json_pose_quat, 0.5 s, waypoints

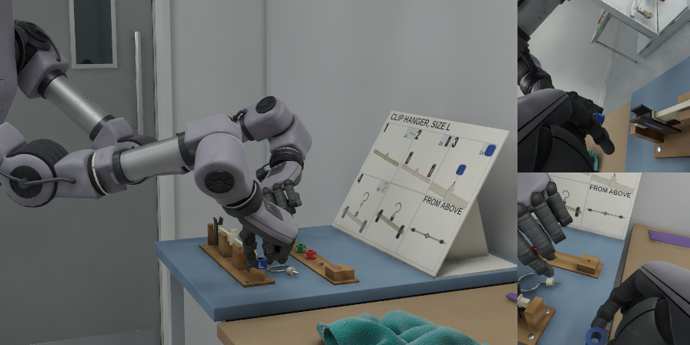R 658 -16 893, -29 31 -91, 81 58 -7, 6, tips 15 31 125, 22 60 126, 5 44 67, -12 41 60, -27 39 54. L 656 113 905, 39 -29 -87, 25 95 -20, 14, tips 15 -26 125, 22 -67 125, 5 -44 74, -11 -40 66, -27 -38 59. Base. Camera 1066 -1210 1263, -32 93 -17, 95 33 0
{"right": {"position": [0.658, -0.016, 0.893], "rotation": [0.205, -0.453, -0.865, -0.069], "gripper": 0.006, "thumb": [0.015, 0.031, 0.125], "index": [0.022, 0.060, 0.126], "middle": [0.005, 0.044, 0.067], "ring": [-0.012, 0.041, 0.060], "little": [-0.027, 0.039, 0.054]}, "left": {"position": [0.656, 0.113, 0.905], "rotation": [0.217, 0.103, 0.962, -0.128], "gripper": 0.014, "thumb": [0.015, -0.026, 0.125], "index": [0.022, -0.067, 0.125], "middle": [0.005, -0.044, 0.074], "ring": [-0.011, -0.040, 0.066], "little": [-0.027, -0.038, 0.059]}, "base": [0.000, 0.000, 0.000]}

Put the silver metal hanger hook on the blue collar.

{"right": {"position": [0.658, -0.015, 0.893], "gripper": 0.000, "thumb": [0.017, 0.038, 0.123], "index": [0.022, 0.054, 0.124], "middle": [0.005, 0.044, 0.068]}, "left": {"position": [0.653, 0.145, 0.868], "rotation": [0.304, 0.163, 0.921, -0.180], "index": [0.022, -0.066, 0.125], "little": [-0.027, -0.037, 0.059]}}
